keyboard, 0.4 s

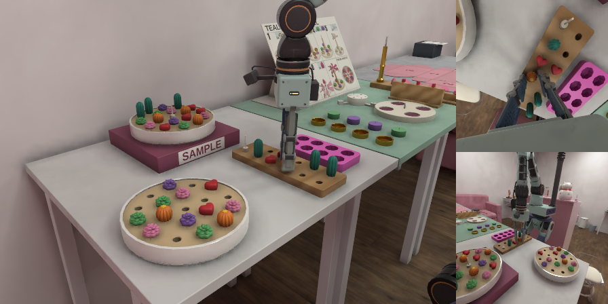R 121 332 701, 0 100 0, 5 0 100, 31. Camera 377, -1 41 91, 100 2 0

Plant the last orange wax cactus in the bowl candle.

> x11
